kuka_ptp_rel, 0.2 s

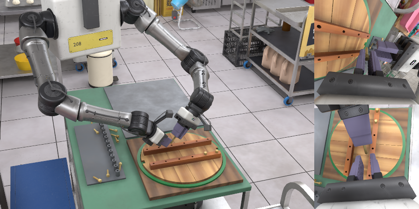R joints 66 13 -91 70 103 -40 -49, 560 92 1006, 0 70 -71, 100 0 -1, 20. L joints 45 35 -53 83 88 -70 29, 560 151 1017, 0 -64 -77, 0 -77 64, 11. Torso joints 594. Base. Camera 1705 -666 1982, -73 46 -51, 52 85 1

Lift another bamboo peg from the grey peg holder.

R: PTP_REL {A1 1.82, A2 1.59, A3 -3.61, A4 2.88, A5 -1.44, A6 1.26, A7 9.84}
L: PTP_REL {A1 1.91, A2 -0.16, A3 -2.27, A4 -0.88, A5 -3.46, A6 -1.75, A7 1.89}
L: GRIP(0.4)
